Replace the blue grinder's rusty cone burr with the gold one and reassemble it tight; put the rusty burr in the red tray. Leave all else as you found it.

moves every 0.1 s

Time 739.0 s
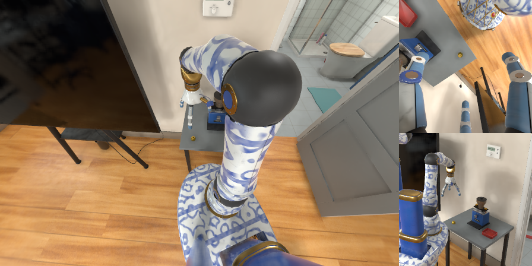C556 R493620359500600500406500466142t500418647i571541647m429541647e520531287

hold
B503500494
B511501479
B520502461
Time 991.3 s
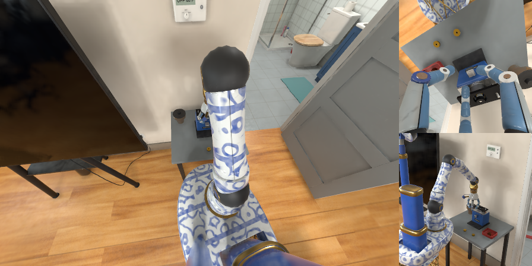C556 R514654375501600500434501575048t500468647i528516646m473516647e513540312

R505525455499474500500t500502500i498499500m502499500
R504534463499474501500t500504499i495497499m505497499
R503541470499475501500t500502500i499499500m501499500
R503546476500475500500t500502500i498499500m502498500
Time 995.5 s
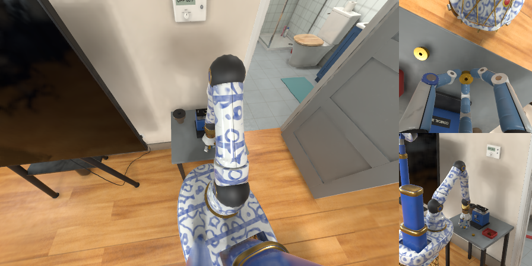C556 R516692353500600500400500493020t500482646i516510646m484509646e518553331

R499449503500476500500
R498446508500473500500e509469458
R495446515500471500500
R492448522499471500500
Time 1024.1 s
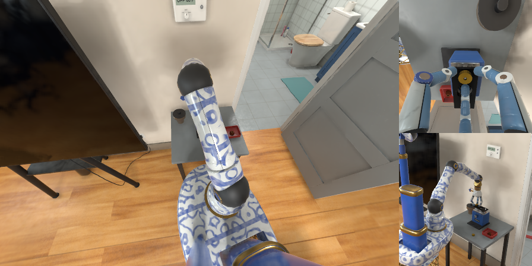C556 R498659401500600500527500596038t500473646i523513647m476513647e497557329

R501500500500443500500
R501500500500443500500e512497503
R500499500499443500500
R500499500499443500500
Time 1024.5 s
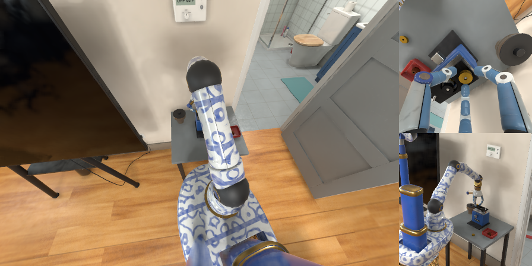C556 R498659401500600500446500584038t500473646i523513647m476513647e503556330

R500500500500444500500
R500500500500443500500
R500500500500443500500t500502501i496498500m503499500
R500500500500443500500t500504501i495497500m505498500
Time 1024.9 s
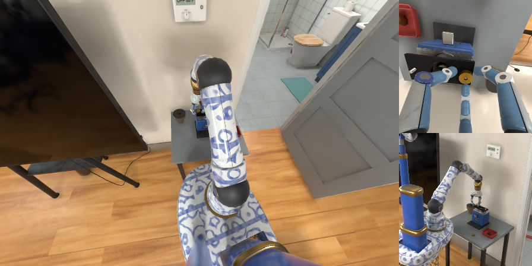C556 R498660401500600500401500517036t500474647i522513647m477513647e510555331

R500499500500449500500t500504500i495497500
R501499500500469500500t500506500i500499500m505497500
R502500500500489500500t500506500i501497499m504497500
Rt500505500m504497500
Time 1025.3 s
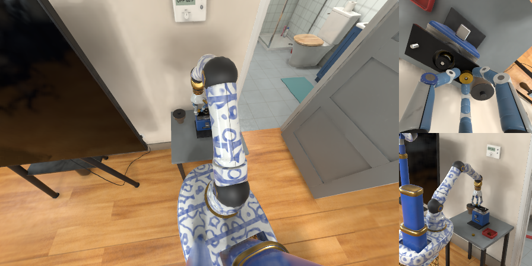C556 R498659401500600500402500479026t500481647i520512647m482510647e514555332

Rt500506500m502499500
R500500500500505500500t500502499i499499499m502499499
R500500499500523500500t500507497i491494497m509495496
R500500499500541500500t500509495i488492494m513492493
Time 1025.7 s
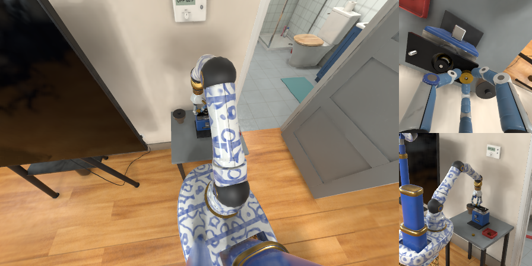C556 R498660401500600500400500501022t500483647i518510646m484510647e513555332

R500500499500550500500t500510495i488493495m513491493
R500500499500552500500t500511495i488493494m514490492e483502497
R499499500500552500500t500513493i485492492m516489490
R499499500500551500500t500515493i483491491m518488489
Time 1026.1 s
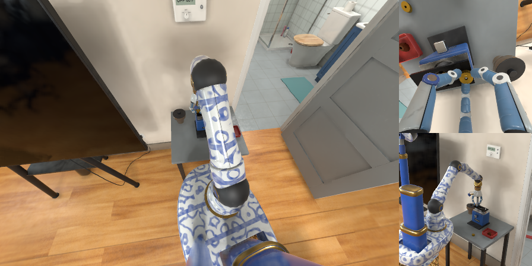C556 R498660401500600500428500569020t500483646i517510645m485509646e507555331

R499499500500551500500t500517491i481490489m520487487
R499499500500551500500t500519490i478489487m522486485
R499499500500551500500m522486486
R499499500501552500500m522487486
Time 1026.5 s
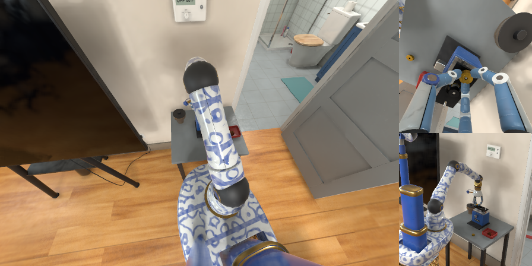C556 R498660401500600499494501600019t500483646i517510645m485508646e501556330

R499499501501552500500
R499499501501551500500
R500499501500551500500
R500499501500551500500e484506498
